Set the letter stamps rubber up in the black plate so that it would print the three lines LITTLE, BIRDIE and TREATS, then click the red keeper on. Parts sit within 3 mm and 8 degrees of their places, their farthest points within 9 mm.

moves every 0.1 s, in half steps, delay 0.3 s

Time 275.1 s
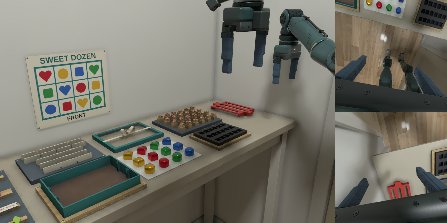C518 R609558505500600499424500435110e621530437 L545529410500600500576500565110e509480345

hold
B502502503
B509506511
B518513522
B527520533
B534526543
B540531551
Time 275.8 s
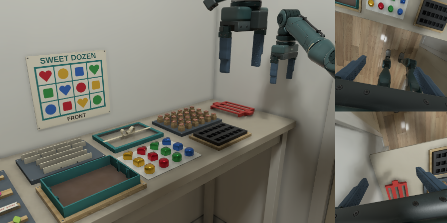C518 R604558505500600499426500433110e619530438 L542529409500600500575500567110e508480343

B544535557
B547537561
B549539563
B549539564
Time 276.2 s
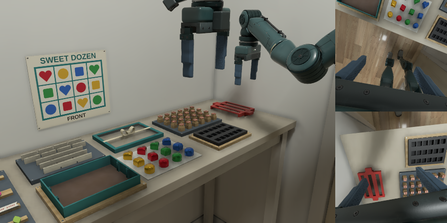C518 R567558503500600499435500424110e594530438 L518529399500600500565500576110e495480331

B547538562
B544535557
B539531551
B533525543
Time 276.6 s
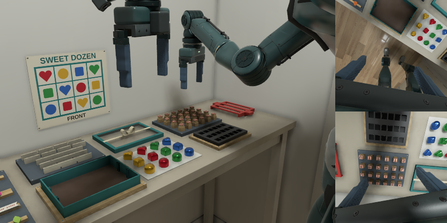C518 R517558492501600499450500413110e555530433 L487529380500600500550500587110e478480310

B526520534
B519513523
B510507512
hold
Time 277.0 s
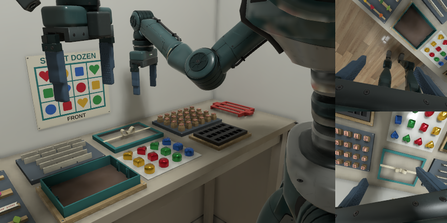C518 R480558476501600500463500407110e525530423 L467529362501600500537500593110e467480289

hold
hold
hold
hold
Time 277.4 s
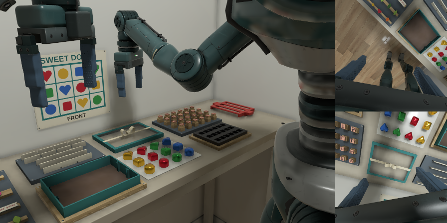C518 R472558472501600500466500406110e516530419 L463529358501600500534500594110e464480283

hold
hold
hold
R500500504
R503500514502498502500
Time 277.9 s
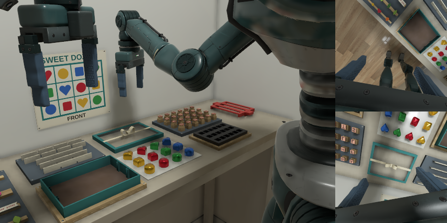C518 R472558472501600500466500406110e516530419 L463529358500600500534500594110e464480283

R507500529505498507500e514516521
R510502541509496511500e525526532
R513500551511492511500e532530543
R515496558515488513500e540532550
R518494562517484514500e549536559
